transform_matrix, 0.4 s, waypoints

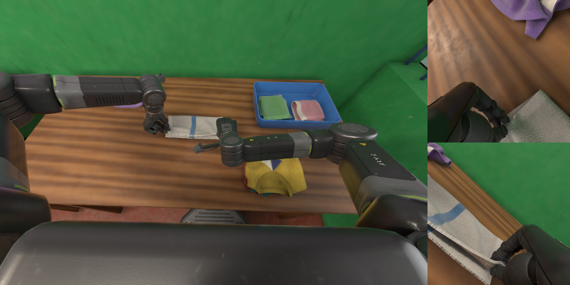R 440 -21 32, 34 0 -94, 94 10 34, 0, tips 14 41 125, 23 50 126, 7 51 126, -10 43 56, -22 42 51. L 451 218 35, -2 -38 -93, -3 -92 38, 0, tips 14 -37 123, 24 -49 125, 6 -48 126, -10 -43 56, -22 -42 51. Base. Camera 81 3 567, 50 1 -87, 2 -100 0
right matrix: -0.093 0.936 0.338 0.440 0.995 0.100 -0.001 -0.021 -0.035 0.336 -0.941 0.032; gripper: 0.000; thumb: 0.014 0.041 0.125; index: 0.023 0.050 0.126; middle: 0.007 0.051 0.126; ring: -0.010 0.043 0.056; little: -0.022 0.042 0.051
left matrix: 0.999 -0.033 -0.016 0.451 -0.037 -0.925 -0.379 0.218 -0.002 0.380 -0.925 0.035; gripper: 0.000; thumb: 0.014 -0.037 0.123; index: 0.024 -0.049 0.125; middle: 0.006 -0.048 0.126; ring: -0.010 -0.043 0.056; little: -0.022 -0.042 0.051
base: 0.000 0.000 0.000

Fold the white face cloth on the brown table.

right matrix: -0.094 0.936 0.339 0.440 0.995 0.100 -0.002 -0.021 -0.035 0.337 -0.941 0.032; gripper: 0.042; thumb: 0.015 0.019 0.124; index: 0.024 0.074 0.125; middle: 0.006 0.075 0.125; ring: -0.010 0.041 0.065; little: -0.021 0.040 0.056
left matrix: 0.999 -0.033 -0.016 0.451 -0.037 -0.925 -0.378 0.218 -0.002 0.379 -0.926 0.035; gripper: 0.040; thumb: 0.015 -0.019 0.124; index: 0.023 -0.074 0.125; middle: 0.006 -0.073 0.125; ring: -0.010 -0.040 0.065; little: -0.022 -0.040 0.056
